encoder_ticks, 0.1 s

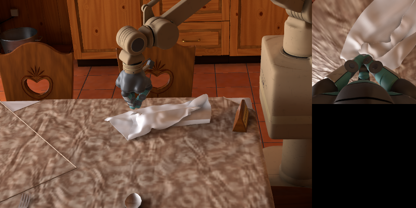R joints -36 61 113 -5 91 -86, 627 411 837, 4 -8 -100, -53 84 -9, 0, tips 0 -9 119, 8 4 119, -6 4 118. Torso joints 12. Camera 424 1849 1603, 8 -88 -47, -100 -7 -5
1638,2741,3333,1990,3080,1069,0,0,-9,119,8,4,119,-6,4,118,12

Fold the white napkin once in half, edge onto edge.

1639,2729,3328,1996,3078,1108,0,0,1,110,-4,-2,108,6,-3,104,12
